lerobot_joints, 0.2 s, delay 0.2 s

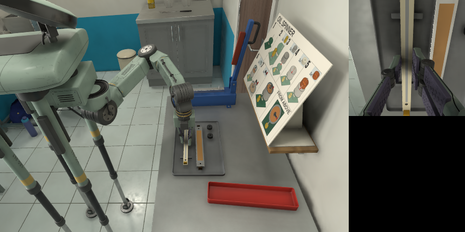R joints -59 103 81 131 -105 -89 22, 574 -54 47, 0 0 -100, 100 -10 0, 17. Torso joints 610. Base. Camera 554 -779 778, -2 77 -63, 100 -4 -8
{"j1.pos": -58.6, "j2.pos": 102.6, "j3.pos": 80.7, "j4.pos": 131.1, "j5.pos": -105.3, "j6.pos": -88.7, "j7.pos": 22.1, "grip.pos": 14, "t1.pos": 609.7, "forward.pos": 0.0, "left.pos": 0.0, "turn_left.pos": 0.0}

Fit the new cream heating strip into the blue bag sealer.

{"j1.pos": -63.6, "j2.pos": 104.3, "j3.pos": 74.3, "j4.pos": 131.5, "j5.pos": -106.0, "j6.pos": -91.5, "j7.pos": 32.4, "grip.pos": 10, "t1.pos": 608.0, "forward.pos": -0.1, "left.pos": -0.1, "turn_left.pos": 0.0}
